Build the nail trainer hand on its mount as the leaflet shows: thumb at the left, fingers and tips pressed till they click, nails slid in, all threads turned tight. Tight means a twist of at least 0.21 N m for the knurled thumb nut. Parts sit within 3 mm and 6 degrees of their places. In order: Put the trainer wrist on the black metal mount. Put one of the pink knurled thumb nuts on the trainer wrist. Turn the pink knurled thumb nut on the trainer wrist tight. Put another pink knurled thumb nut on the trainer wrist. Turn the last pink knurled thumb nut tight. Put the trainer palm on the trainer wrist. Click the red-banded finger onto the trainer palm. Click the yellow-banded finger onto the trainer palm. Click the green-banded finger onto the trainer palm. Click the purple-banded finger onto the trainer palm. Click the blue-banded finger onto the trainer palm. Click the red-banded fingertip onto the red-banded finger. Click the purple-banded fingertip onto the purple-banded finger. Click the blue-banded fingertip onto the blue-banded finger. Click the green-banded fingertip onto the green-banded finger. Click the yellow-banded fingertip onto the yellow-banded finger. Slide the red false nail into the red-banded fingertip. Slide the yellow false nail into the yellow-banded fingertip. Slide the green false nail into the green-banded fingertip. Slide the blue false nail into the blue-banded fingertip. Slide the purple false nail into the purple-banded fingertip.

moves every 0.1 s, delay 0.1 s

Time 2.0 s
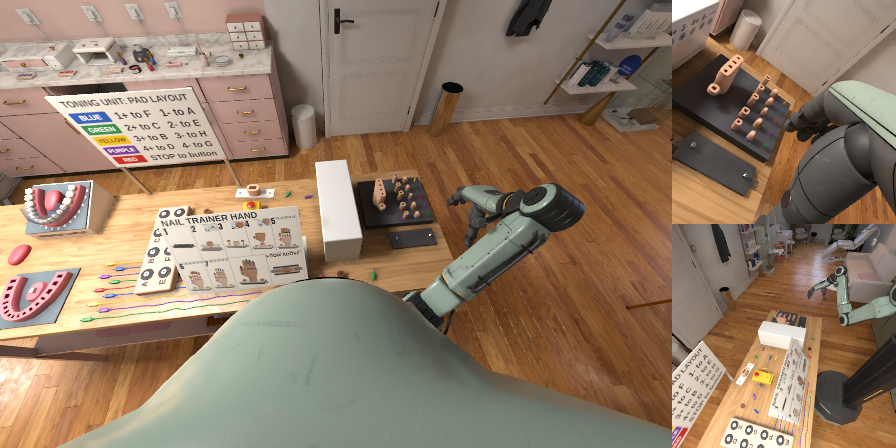C557 R590643348500600500491500600115t519487648i527625649m505626650r484626645e547645281 E495558

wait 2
Ri501500500m501500500r500488501
Ri502500500m502500500r500451492
Ri503500500m502500500r502431465
Rm502500500r503443438
Rr504475447
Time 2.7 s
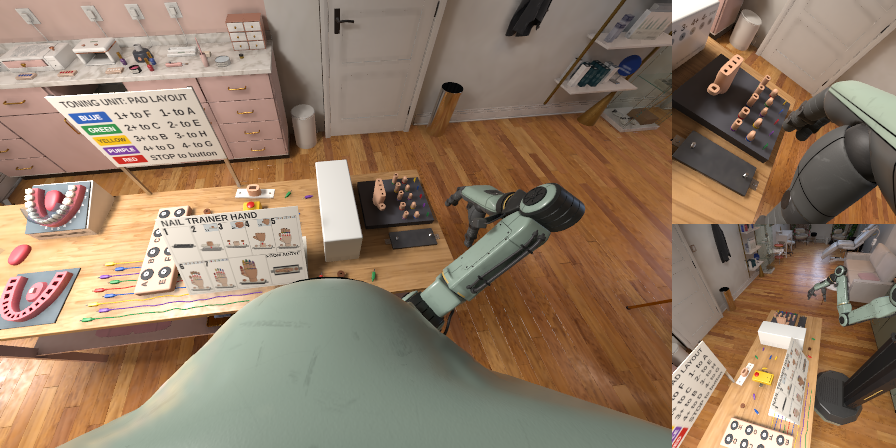C557 R590643348500600500491500600115t519487648i530625649m507626650r484561622e547645281 E495558

hold
Rr500500492
hold
R500497500
R500491500e500491500
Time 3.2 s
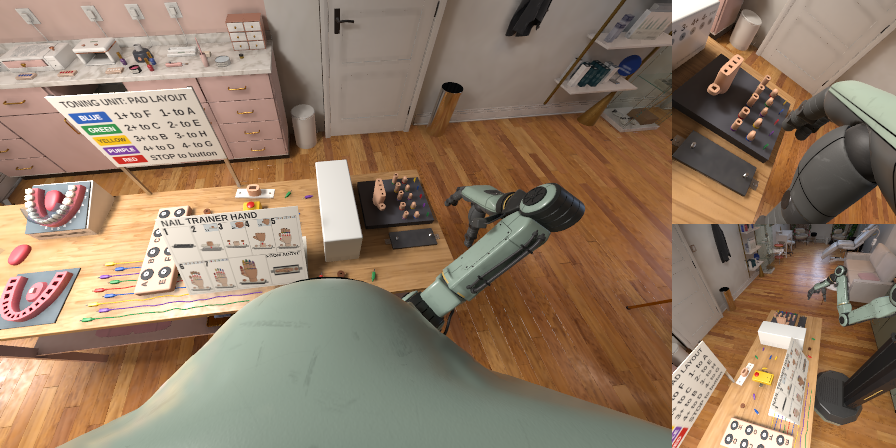C557 R590643348500600500491500600115t519487647i530625649m508626650r487549580e547645281 E495558

R500483500e499483500
R500477500e501478500
R499475500e502478501
R500477500e501479501
R500480500e500480500
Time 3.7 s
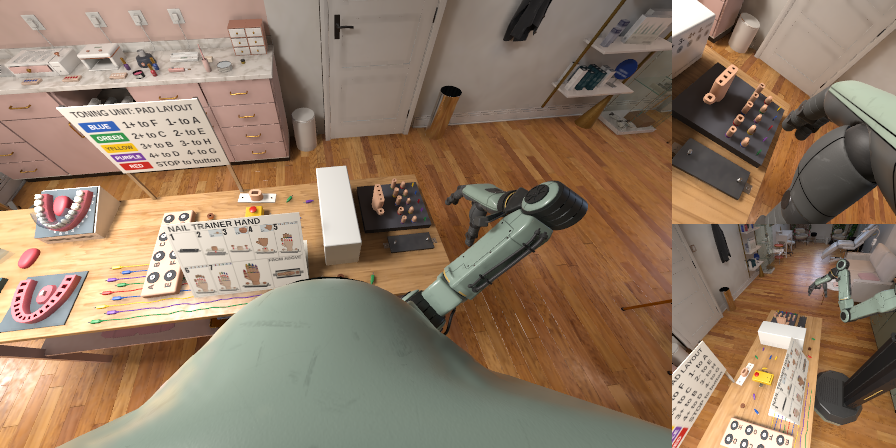C557 R590642348500600500491500600115t519487647i530625649m508626650r487549580e548645282 E495558

R500480500e500480500
R500480500e500480500
R500484500e498482499
R500492500e497488498
hold
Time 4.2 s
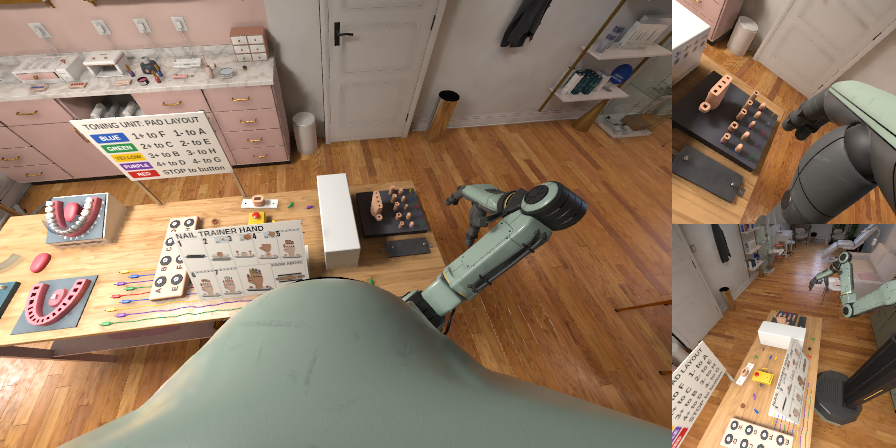C557 R590643348500600500491500600115t519487647i530625649m508626650r487549580e548645282 E495558

hold
hold
hold
hold
B506500501
B518500503
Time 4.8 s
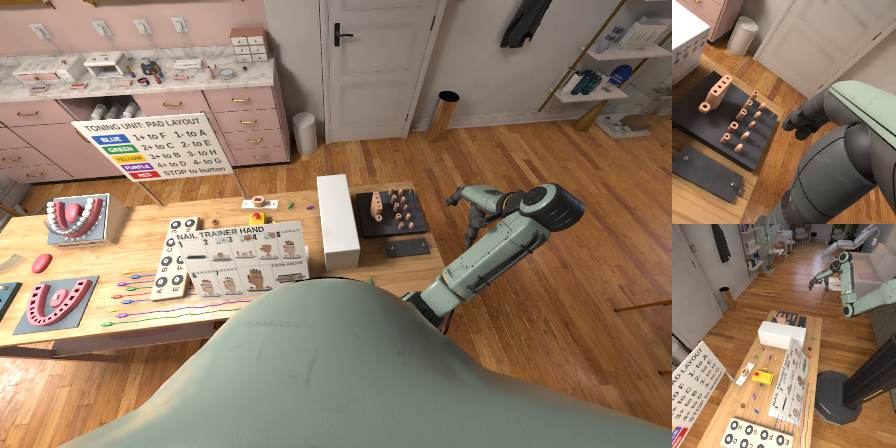C557 R590643348500600500491500600115t519487647i530625649m508626650r487549580e547645281 E495558

B531500506
R499502506 B540500508
B542500508
B536500507
B524500506
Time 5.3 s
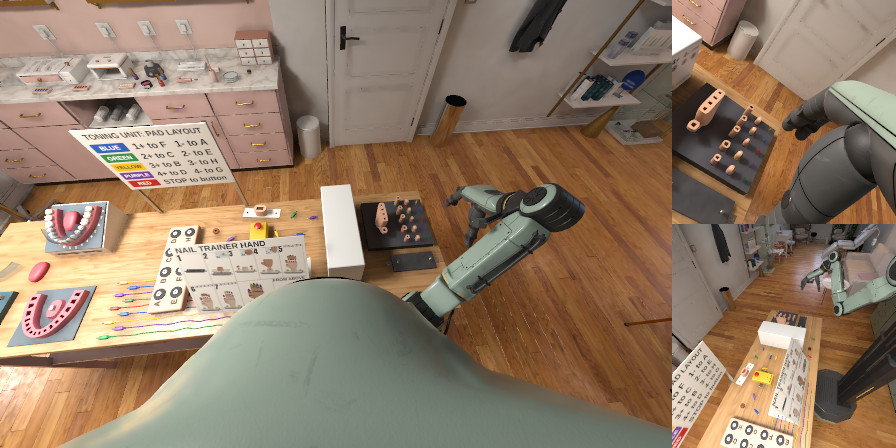C557 R590643347500600500491500600115t519487647i530625649m508626650r487548580e547645280 E495558

B510500503
hold
hold
hold
hold
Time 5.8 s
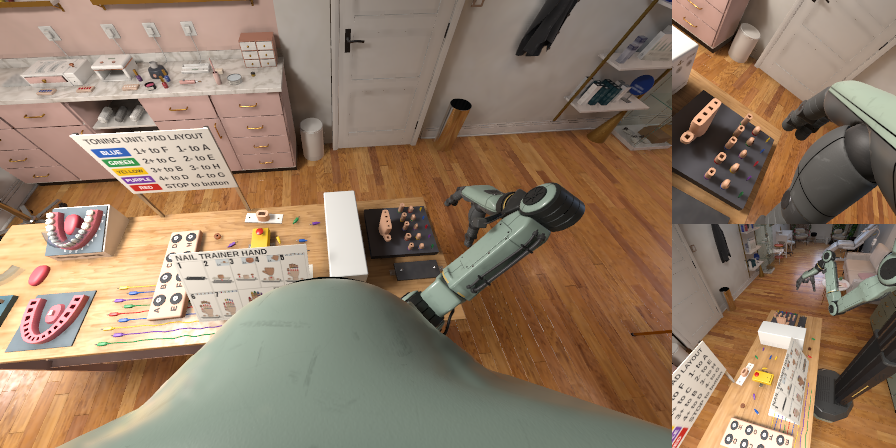C557 R590643348500600500491500600115t519487647i530625649m508626650r487548580e547645282 E495558

hold
hold
hold
E497500
E479499
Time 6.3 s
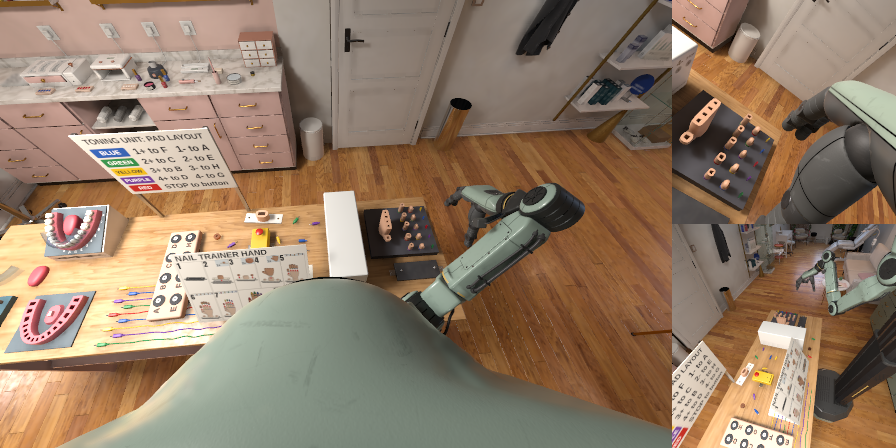C557 R590643348500600500491500600115t519487647i530625649m508626650r487548580e547645281 E495558

E449499
E418498
E398498
E398497
E419498
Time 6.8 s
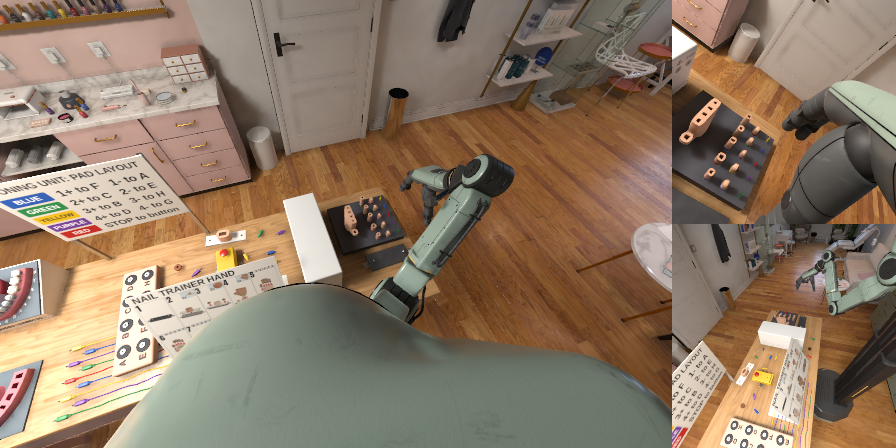C556 R554643368500600500463500593115t519487647i530625649m508626650r487548580e532645292 E478557

E451499
hold
hold
hold
hold
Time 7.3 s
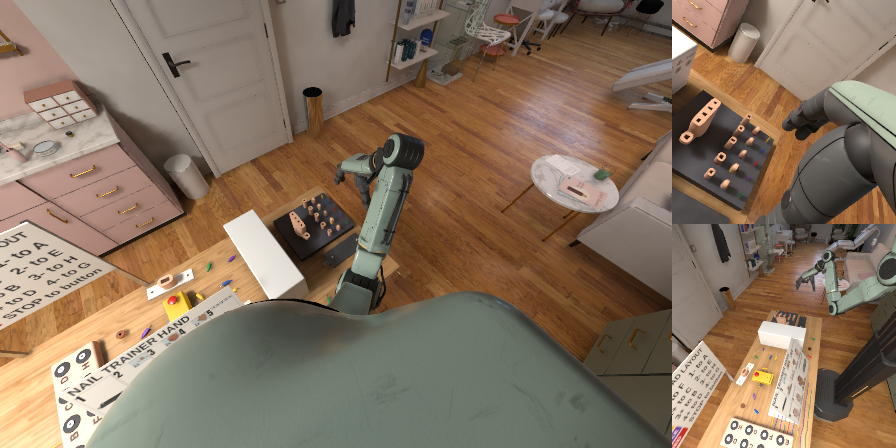C556 R514643378500600500438500579115t519487647i530625649m508626650r487548580e515645299 E462557

hold
hold
R488503501t500502501i500495501m500498500
R476507502t500506501i500492501m500494500
R463512500t500509501i500490500m500491500
R454515498500501500500t500511501i500490500m500490500
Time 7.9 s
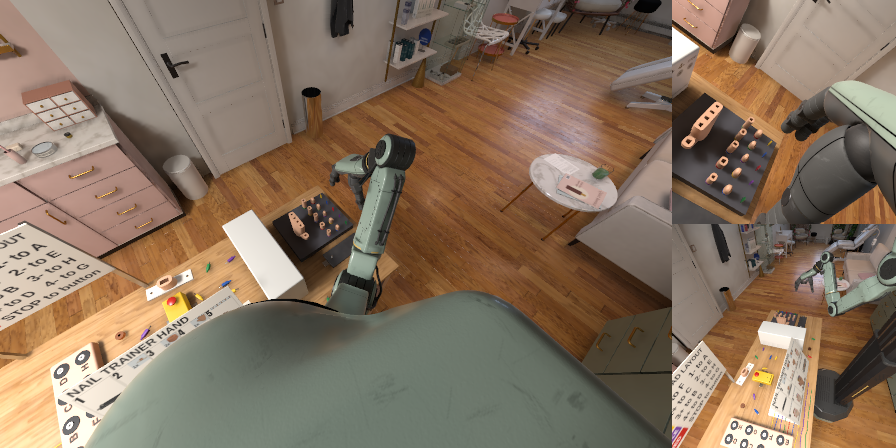C556 R508645378500600500438500578113t520489648i530619650m508623650r487548580e511646298 E462557

R450517496t500509501i500490500m500490500
R450517494501501500500t500506500i500490500m500489500
R451518492t500503498i500490500m500489500
R451518490t500502498i500490500m500489500
R451518489500501501500t500506500i500495500m500490500
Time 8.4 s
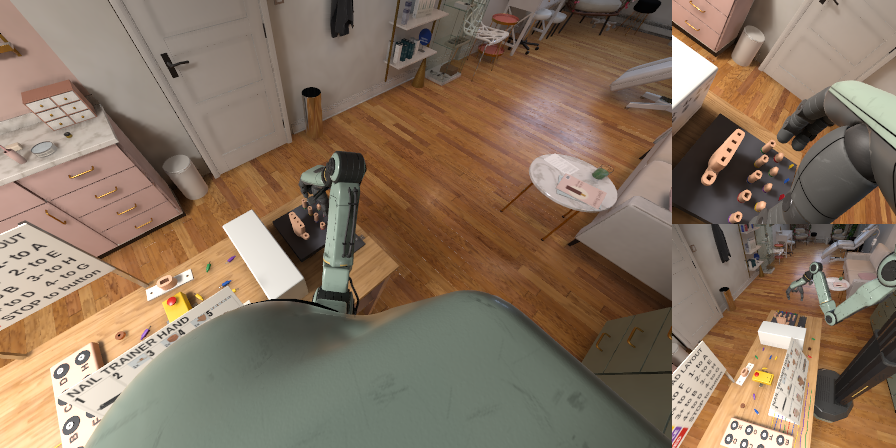C556 R482654375501600500439500579082t520502649i530603650m508606650r487548580e498652289 E462557

R451517488t500509500i500495500m500495500
R452517488501501500500t500510500i500496500m500495500
R452517487501501500500t500511500
R452518486500501501500t500507500i500495499m500494499r500500499
R452517486500501501500t500499500i501500500m500499500r499500500
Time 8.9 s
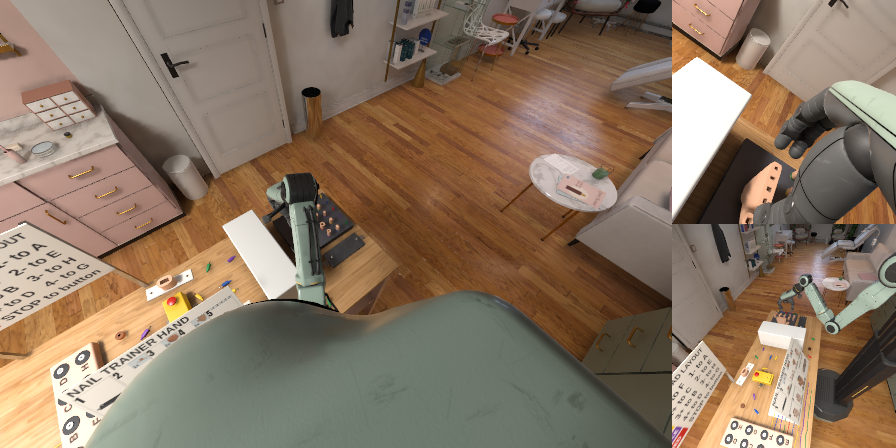C556 R455664369501600500441500581061t520514649i530594650m508595650r487548580e488657279 E462557

R452517485t499500500r499500500
R452517485t500502500r500500501
R452517485501501501500t500503500r501500500
R452517484
R452517484500501500500
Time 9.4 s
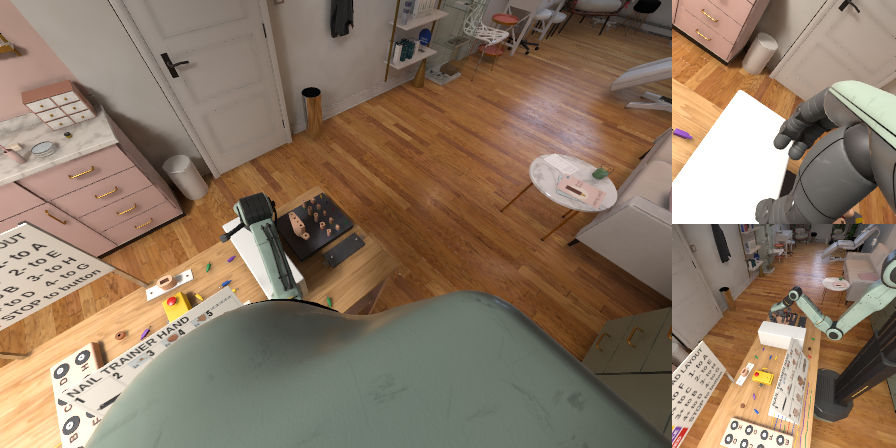C556 R428674361501600500442500582056t519518649i531594650m508593650r487548580e481659271 E462557

R453517484
R452516484500501501500
R452516484
R452516484
R453517483500501501500
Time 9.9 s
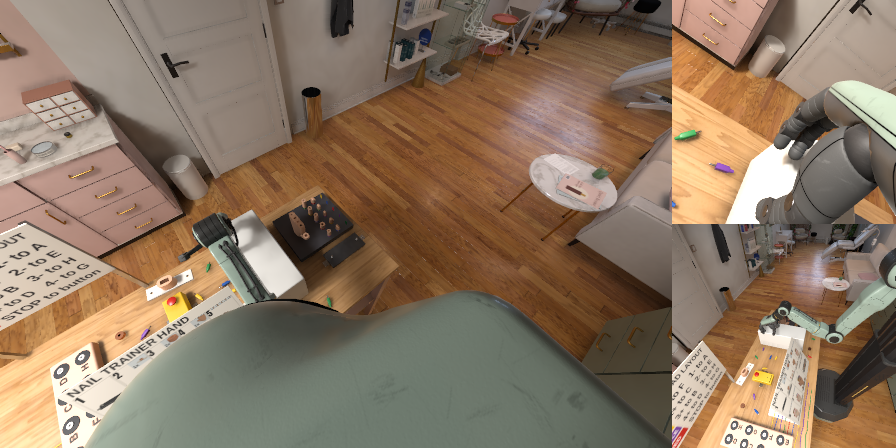C556 R402683352501600500444501583056t520518649i531594650m508594650r487548580e474658268 E462557

R453517483
R452516484501501501500
R452516485
R452517485500501501500
R452517485
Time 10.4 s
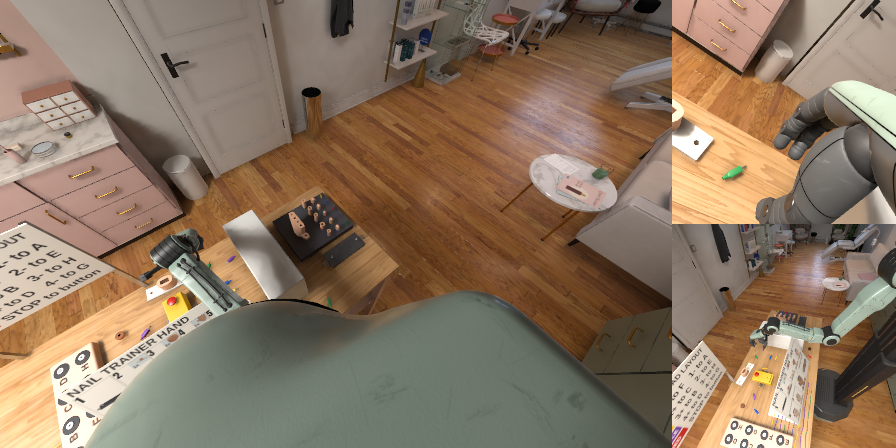C556 R375693342501600501445500584056t520518649i531594650m508594650r487548580e462655269 E462557

R453518485500501501500
R453519486
R454519488500501501500
R460519491
R466520493
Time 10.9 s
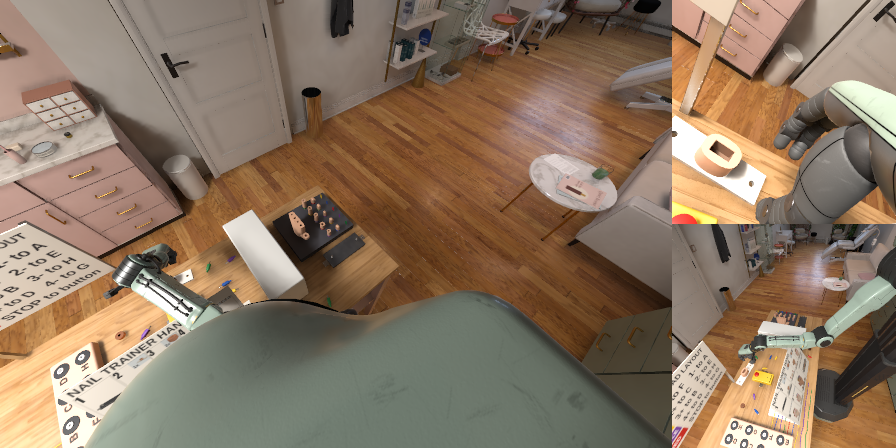C556 R349703334501600500447501585056t520518649i531594650m508594650r487548580e444646271 E462557

R474521495
R484522498500501501500
R493517501
R498507501
R501501501
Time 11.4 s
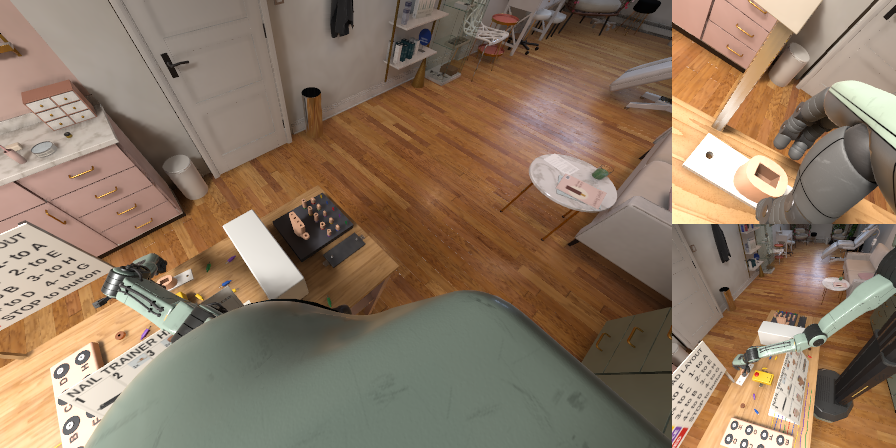C556 R337715331501600500448501585056t520518649i531594650m508594650r487548580e432637273 E462557

hold
hold
hold
R498503502
R497506504
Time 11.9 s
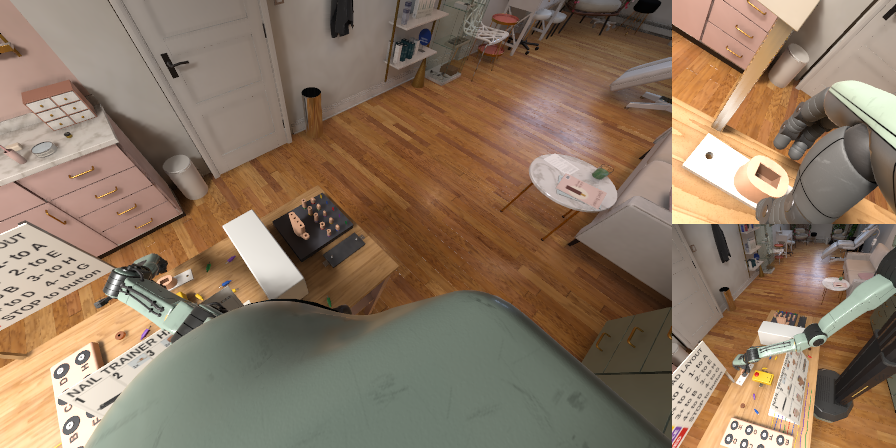C556 R336715332500600500448500585056t520518649i531594650m508594650r487548580e432637273 E462557

R498510503500500501500
R499515501
R500518500
R500516500
R501510500
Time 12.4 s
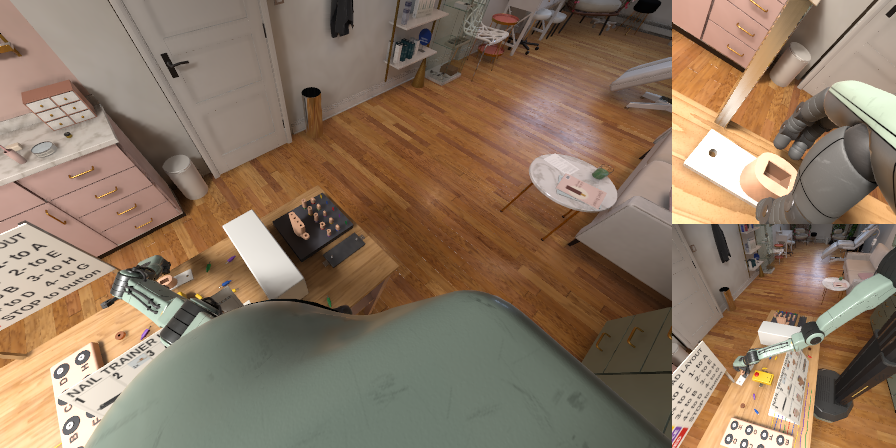C556 R335722333500600500448500585056t520518649i531594650m508594650r487548580e428632276 E462557

R500503500
hold
hold
R500499499
R500499499501499500500t500502500i500498500m500498500
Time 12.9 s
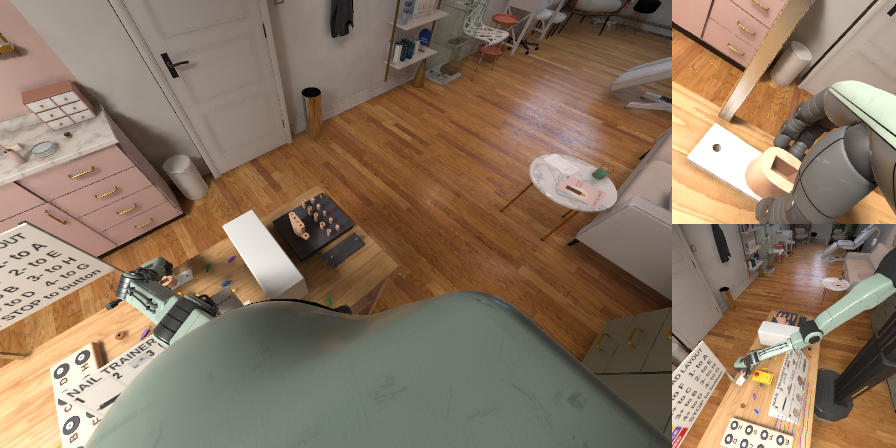C556 R336724333499600500448500585056t520518649i531594650m508594650r487548580e426630276 E462557

R500499499t500505500i500494500m500495500
Rt500505500m500495500
Rt500505500i500494500m500495500
Rt500504500i500494500m500495500
Rt500504500i500494500m500495500
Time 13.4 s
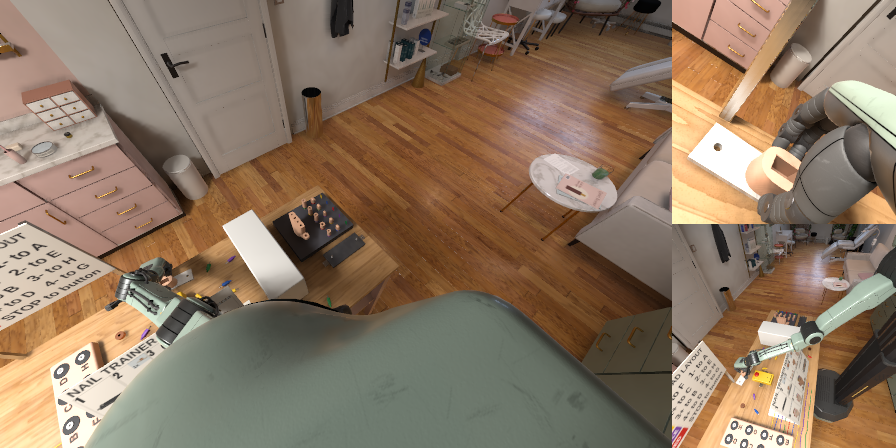C556 R336724332500600501447499585045t520524649i531587650m508588650r487548580e427632276 E462557

Rt500504500i500494500m500495500
Rt500505500i499499500m500495500
Rt500500499m500495500
Rt500507499i499495499m500497499r500500499
Rt501515497i499491498m500495498r500500496
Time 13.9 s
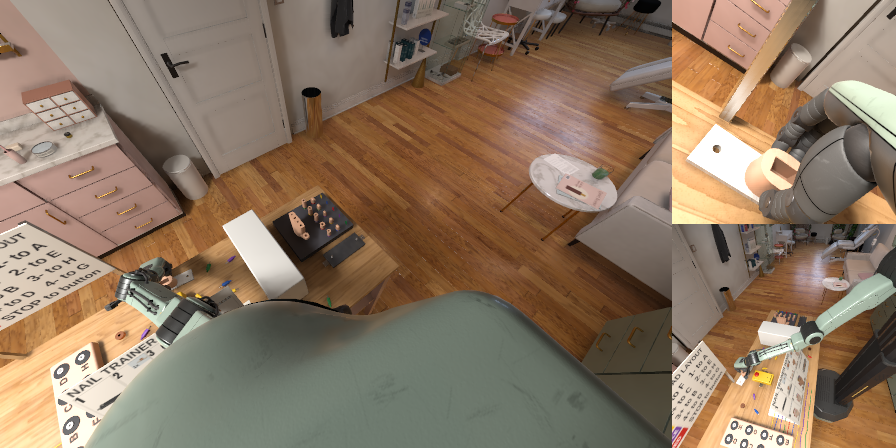C556 R336724332499600501447499585037t520526649i530583650m508581650r487548580e427632276 E462557

Rt501516497
R500498500m500495498r500500496
R502490500r500500497
R503480501r500500497
R507474502t501515497m500494498r500500497
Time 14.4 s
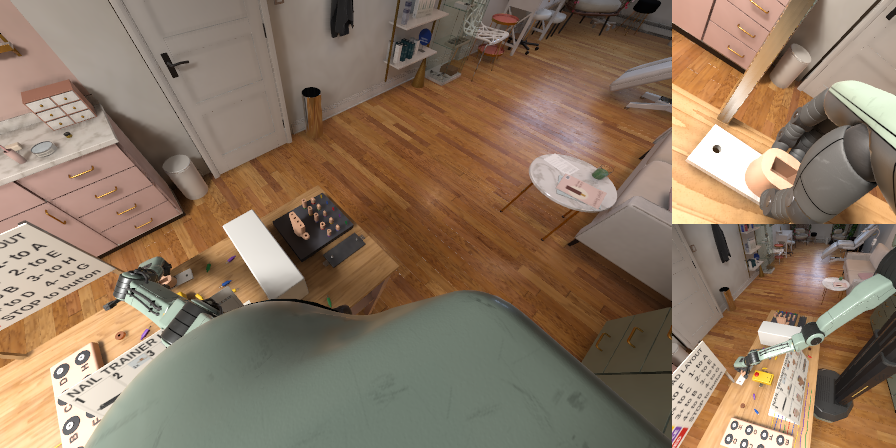C556 R336721332499600501447499585034t520528649i530581650m508582650r487549574e429633275 E462557

R512472502t501517496i499491498m500493497r500501497
R516473503t502519496i499490498m500492497r500501497
R518473504499499499500t502520495r500501497
R523471506i499490497
R529469508r499501498
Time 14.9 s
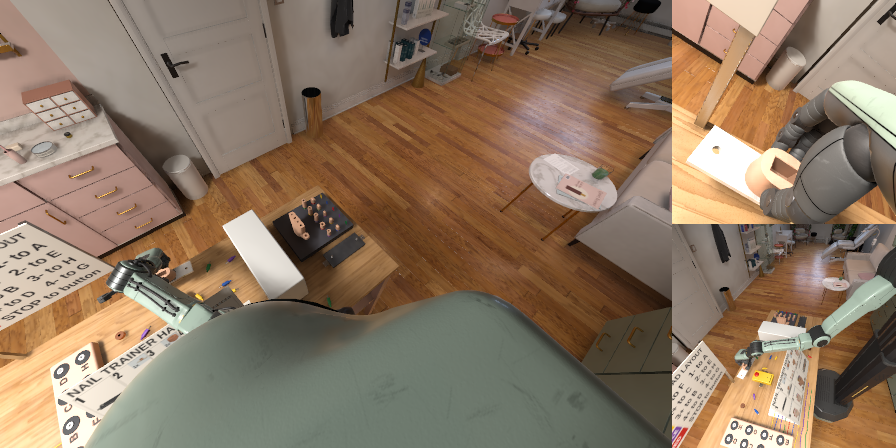C556 R344706334499600500446499584034t520528649i531581650m508581650r487550569e440643272 E462557

R535469510500499500500r499502499
R540468512
R543469513500499499500
R545472513
R547475514
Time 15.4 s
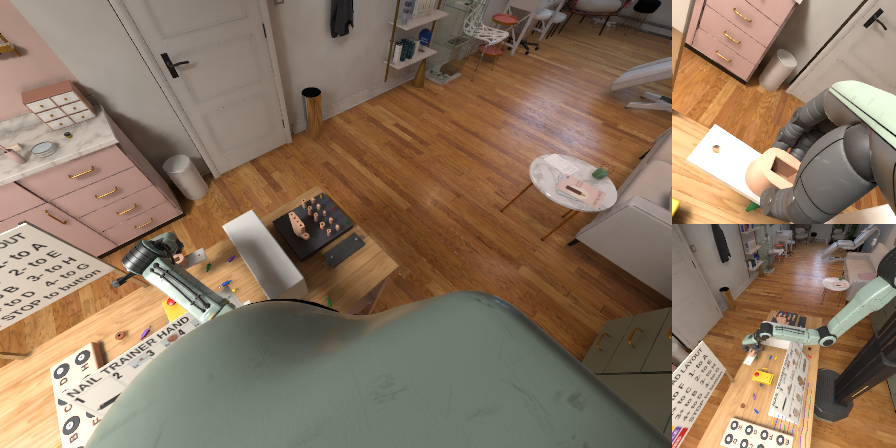C556 R365689340499600501445499583034t520528649i531581650m508582650r486552568e454651270 E462557

R548477515499499499500
R549479515
R550482516
R551484516500499499500
R552486516
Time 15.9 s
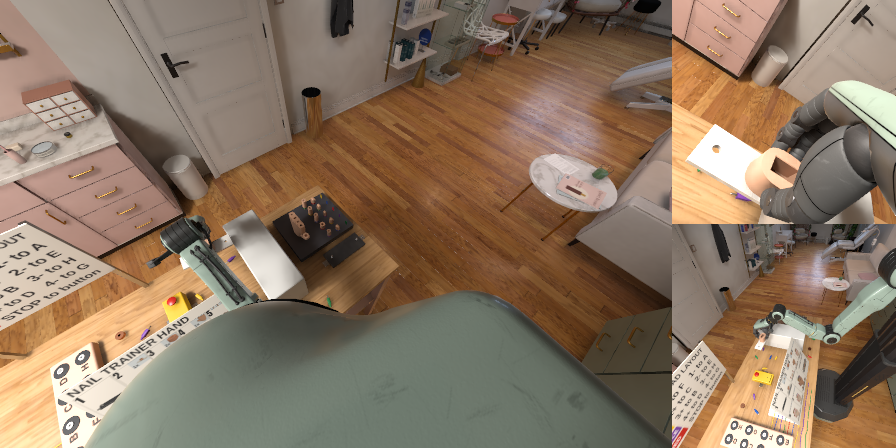C556 R392677347499600501444499583034t520528649i531581650m508582650r486552568e467656270 E462557

R552489516
R552491516499499499500
R553493516
R553495516500499499500
R554498515
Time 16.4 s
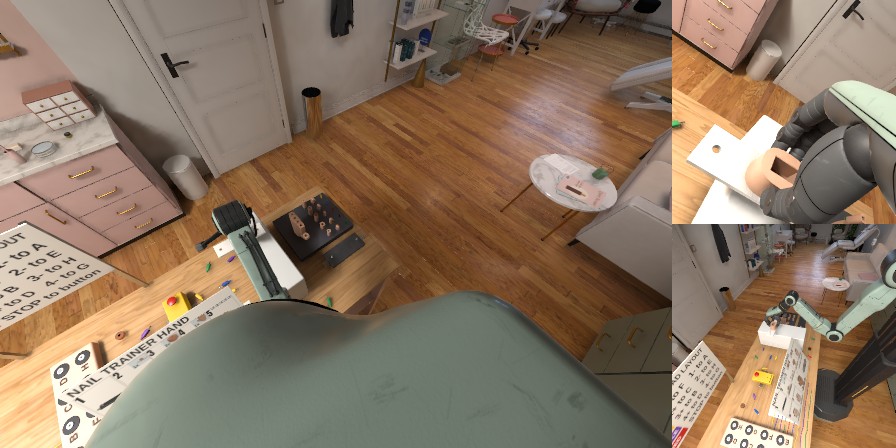C556 R420672356499600500442499581034t520528649i531581650m508582650r486552568e478658270 E462557

R554501514
R553503514500499499500
R552504513
R552507512
R553510512
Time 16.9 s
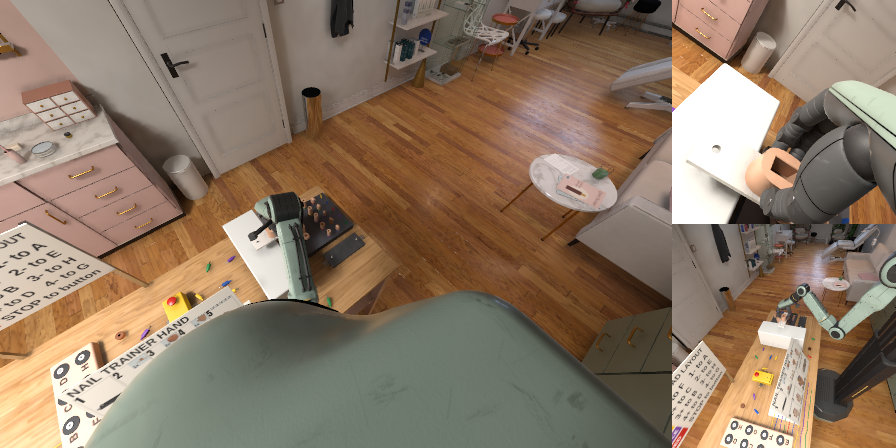C556 R450673364499600501440499580034t520528649i531581650m508582650r486552568e488659270 E462557

R552513511500499500500t503519496
R551515510
R551518509500499499500
R549521508
R547524507
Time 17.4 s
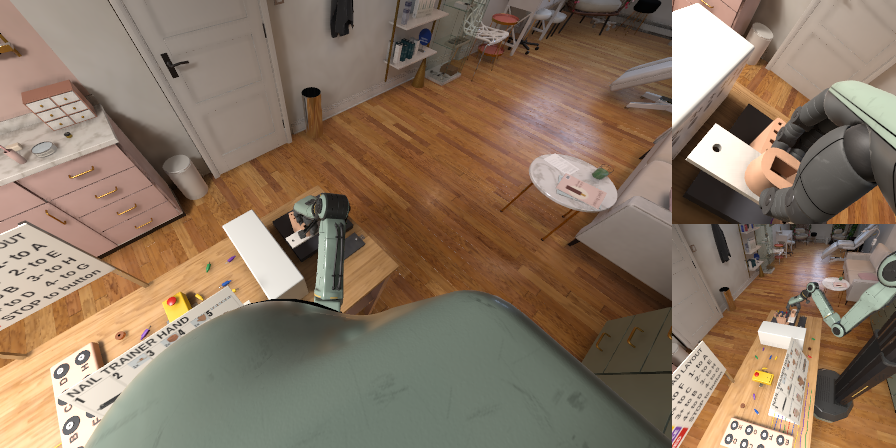C556 R479682370499600500439499579034t520528649i531581650m508581650r486552568e495660270 E462557

R546527506500499499500
R545531504
R542534502
R536536501500500499500
R529536500500499499500
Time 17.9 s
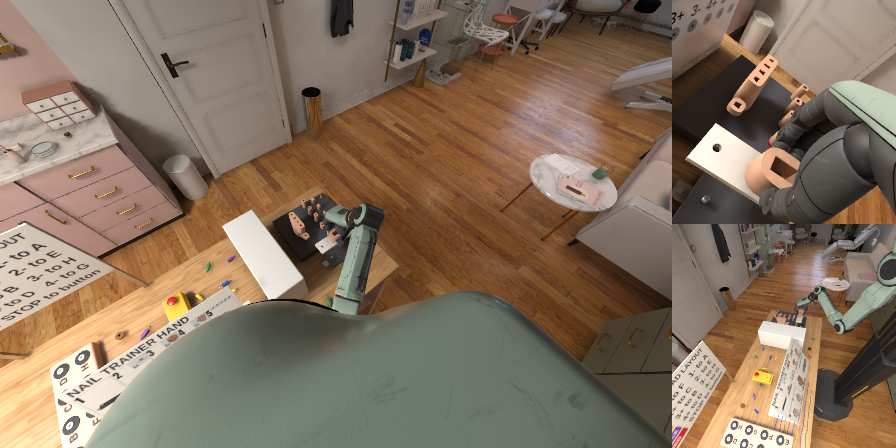C556 R503699372499600500438499578034t520528649i531581650m508581650r486552568e501659271 E462557

R519533499
R509528498
R503519498
R500508499
hold
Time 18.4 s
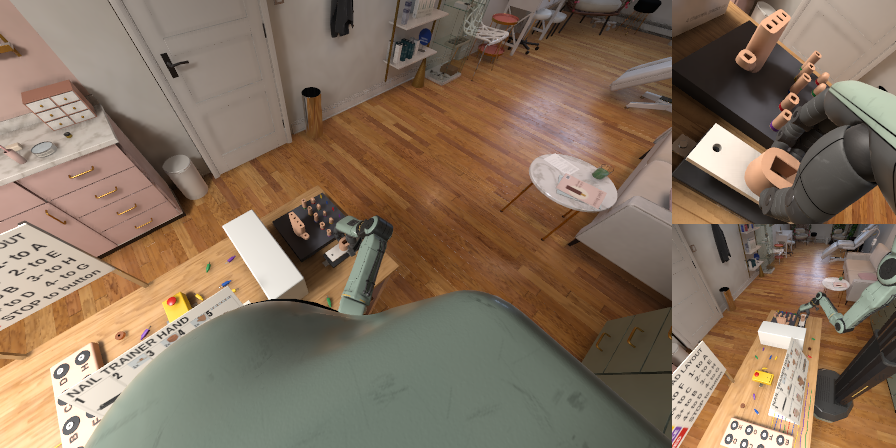C556 R511714372500600500437500578034t520528649i531581650m508581650r486552568e504659271 E462557

hold
hold
R499499501
R498500501
R499503501
R500506500500499501500
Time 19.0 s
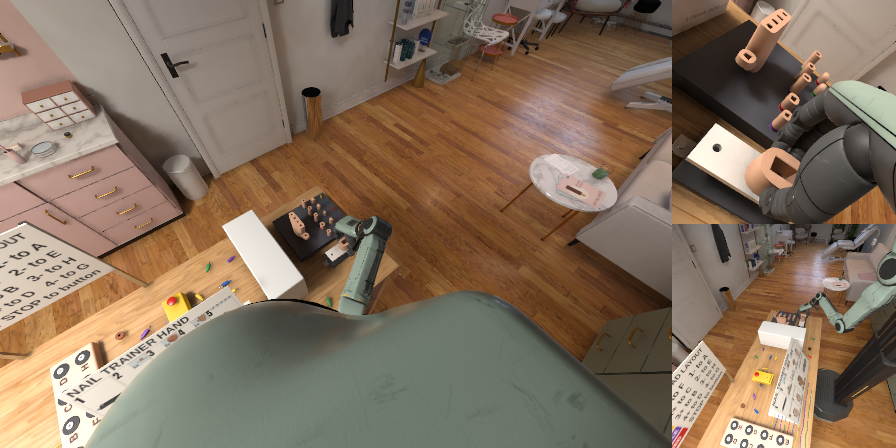C556 R510714372500600500437500578034t520528649i531581650m508581650r486552568e503659271 E462557

R500506500
R500506500500500500500
R500506500
R500505500
R499502500
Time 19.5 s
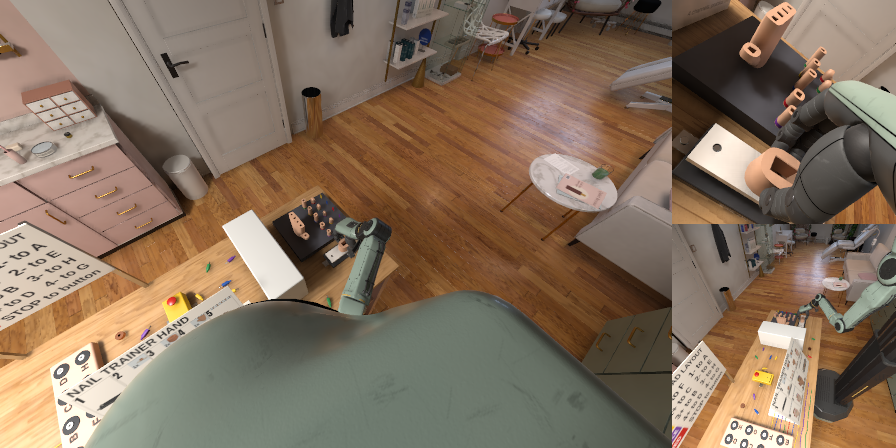C556 R510718372499600500437500577034t520528649i531581650m508581650r486552568e504659271 E462557

R499501500
hold
R500501499
R501500499
R502500500
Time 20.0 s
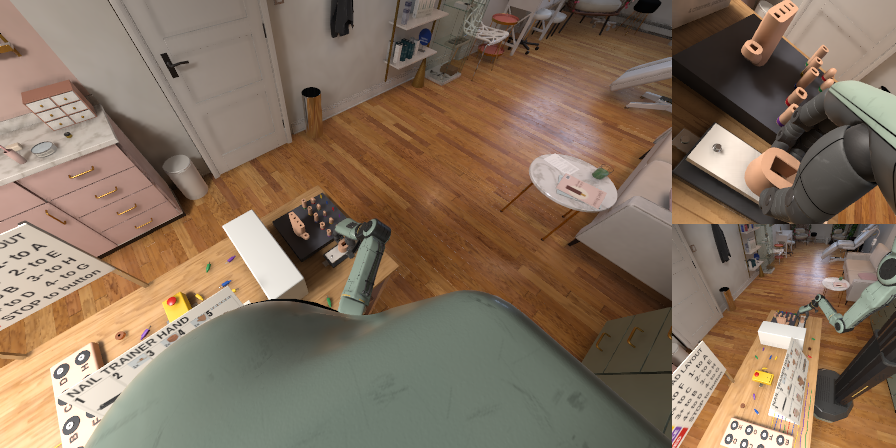C556 R510719372499600500436500577034t520528649i531581650m508581650r486552568e504659271 E462557

R501501500
R499502500
R499503500
R500503500
hold
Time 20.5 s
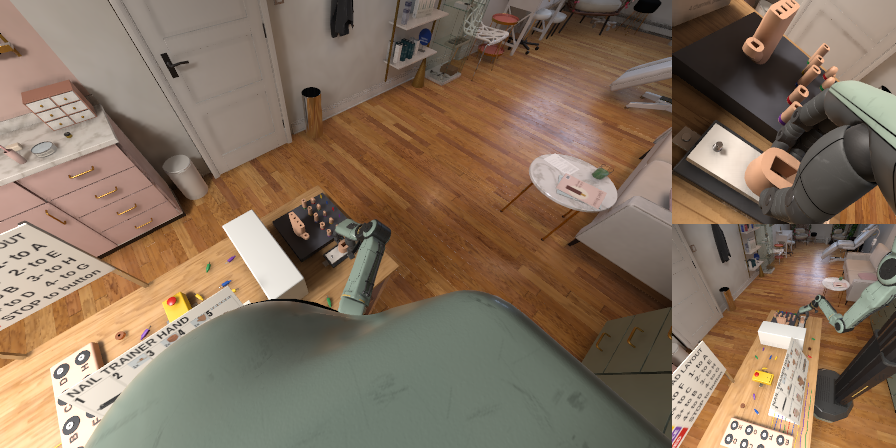C556 R510720372499600500437500577034t520528649i531581650m508581650r486552568e504659271 E462557

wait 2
Rt501510498i499495499m500496499
R499500500t501500500i500499500m500499500
Rt500499500i500501500m500501500
hold
Rt500500499i500501500m500501500
Ri500501500m500502500
Rt500496500i500505500m500504500
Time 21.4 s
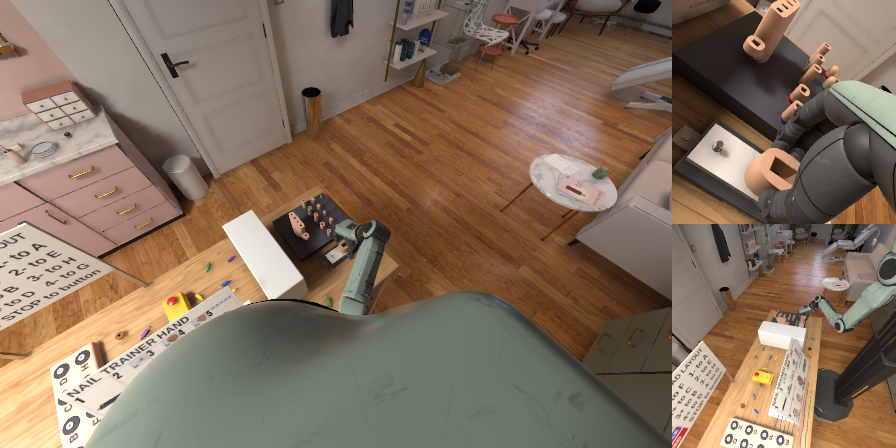C556 R510721372499600500437500577038t521526649i531583650m509583650r486552568e504659272 E462557

Ri500504500m500504500
Ri500503500r500499501
Rt499500500r500498505
R500493499t499501500m500501500r500499506
R501480499t499502500r500499507
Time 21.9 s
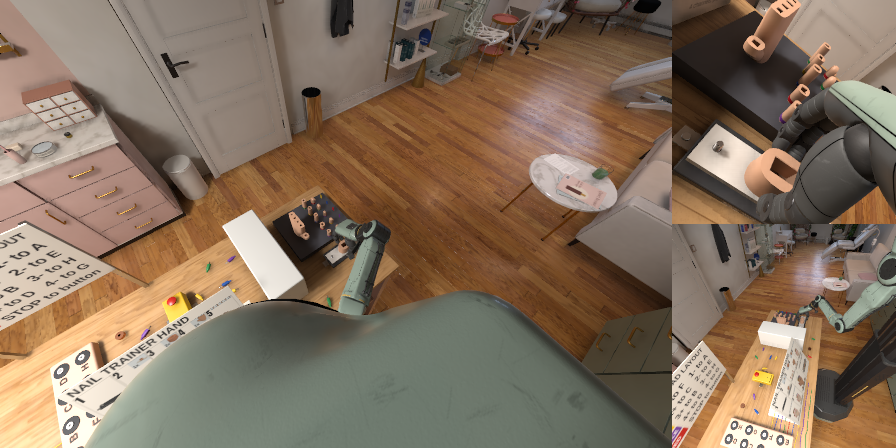C556 R510721372499600500437500577046t520522649i531588650m509587650r486550571e504659272 E462557

R506470500500504500500t500502500i500498500m500499500r501498507
R514464499499509500500t500506499i499496499m499497499r501499504
R522464497499513500500t500502500i500499500m500499500r500499503
R529467496500516500500i500501500
R534471495500518500500
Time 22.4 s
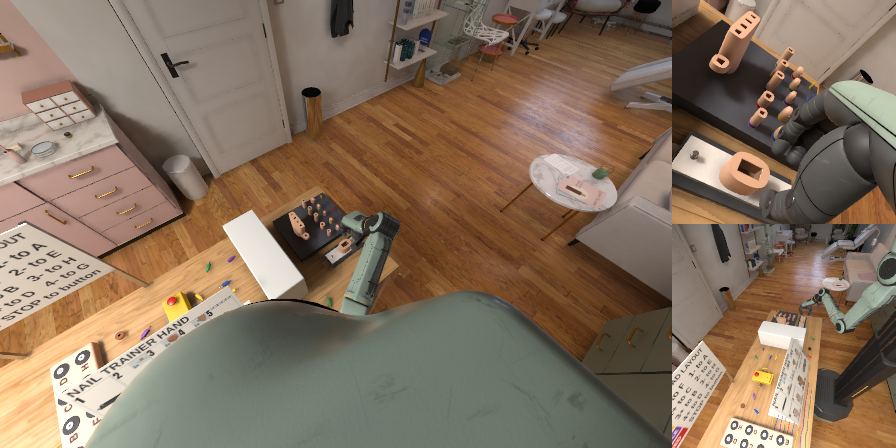C556 R517703371499600500449500586040t520527648i531585650m508586650r487548579e504659270 E462557

R536473494500518500500
R537474493499518500500
R537474493499518499500
R538474494500518499500
R538474494500518499500
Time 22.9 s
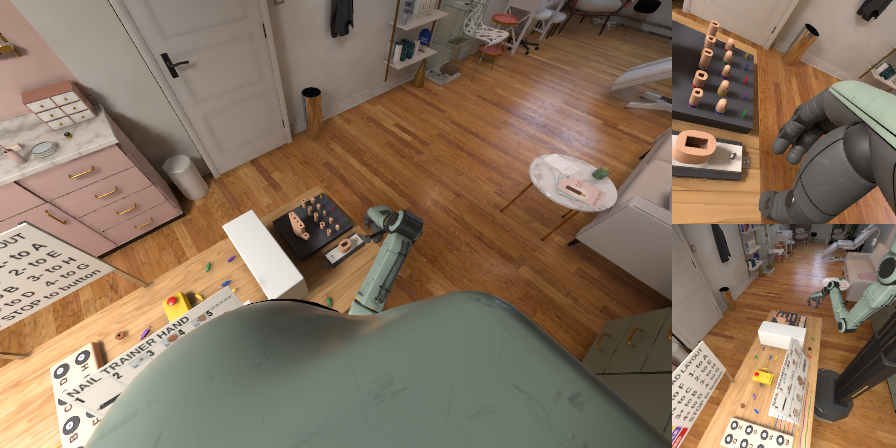C556 R538688368499600500482500598041t520526649i531587650m509587650r486548580e507659268 E462557

R537474494499518500500
R536474494499518500500
R536472494500518499500
R535471494500518499500
R534470495499518499500
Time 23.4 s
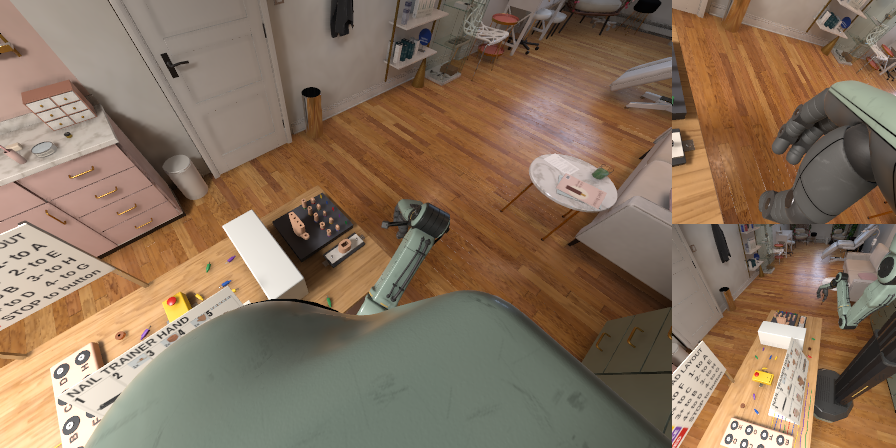C556 R558673364499600501517499599041t520526649i531587650m509587650r486548580e513657271 E462557

R534470495499518499500
R533469496500518500500
R532468497500518500500
R531468497499517499500
R529469497499516499500
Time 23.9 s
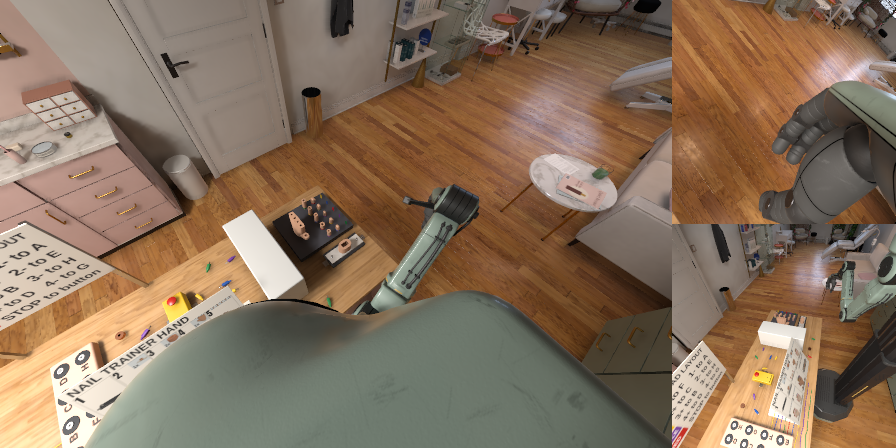C556 R577656362499600501550500587041t520526649i531587650m509587650r486548580e522652279 E462557

R523477498500512500500
R516489500500506500500
R509498500499502499500
hold
hold
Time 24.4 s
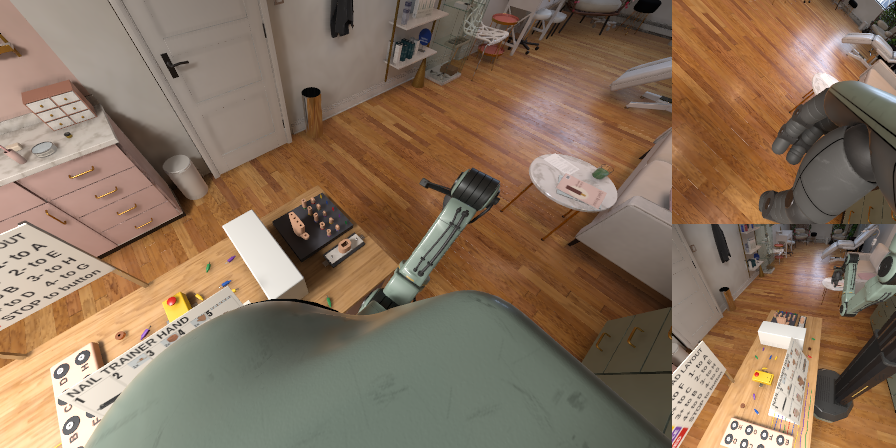C556 R586648361499600500562500578041t520526649i531587650m509587650r486548580e529647286 E462557

hold
hold
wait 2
B500500503
B499500508
B499500515
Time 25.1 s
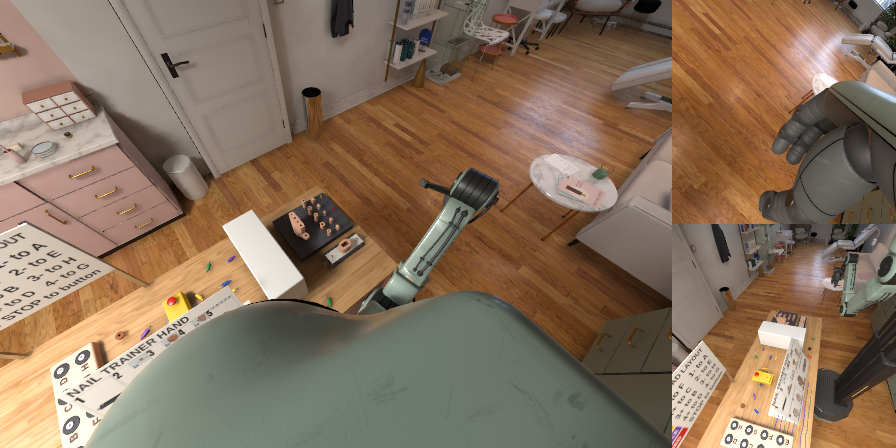C556 R586648361500600500562500578041t520526649i531587650m509587650r486548580e529647286 E462557

B499500521
B498500526
R499500501 B497500531
B497500536
B496500541
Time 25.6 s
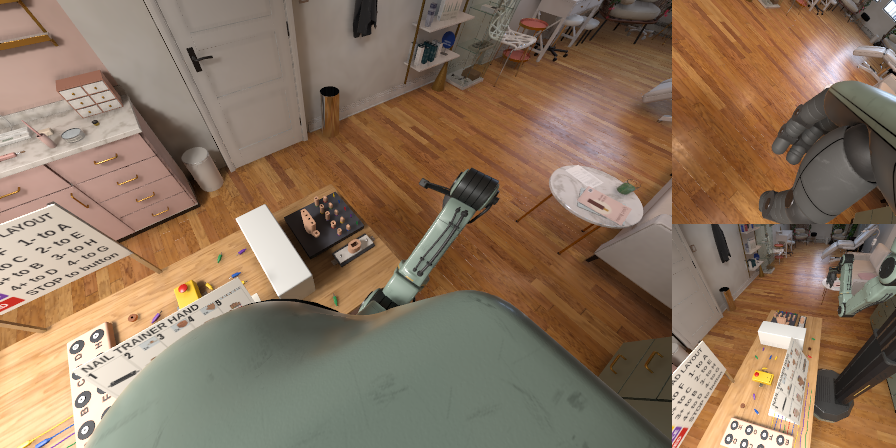C556 R586648361500600500562500578041t520526649i531587650m509587650r486548580e529647285 E462557

B496500546
R499499500 B496500550
B495500554
B495500558
B495500561
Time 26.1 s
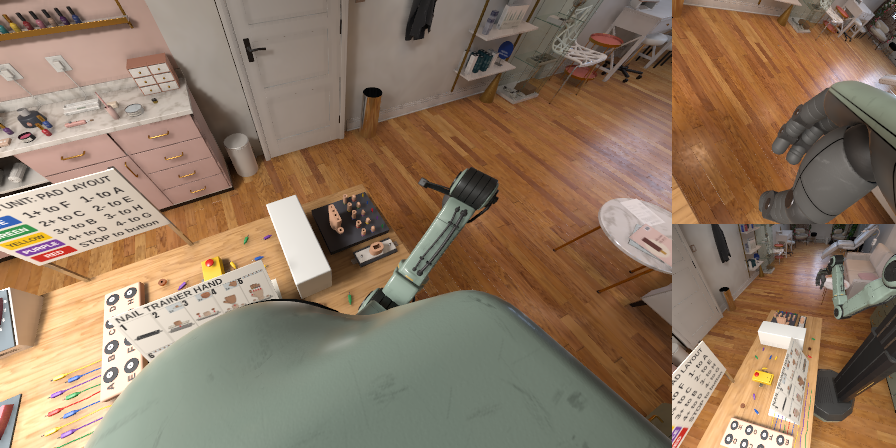C556 R586648362500600500562500578041t520526649i531587650m509587650r486548580e529647286 E462557

B495500563
B494500565
B494500567
B494500568
B494500568
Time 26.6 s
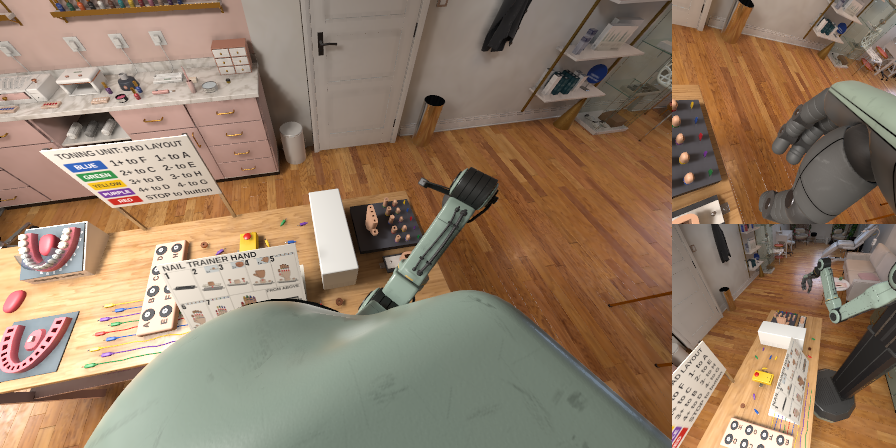C556 R586648362500600500562500578041t520526649i531587650m509587650r486548580e529647286 E462557

B494500569
B494500569
B494500567
B494500565
B494500564
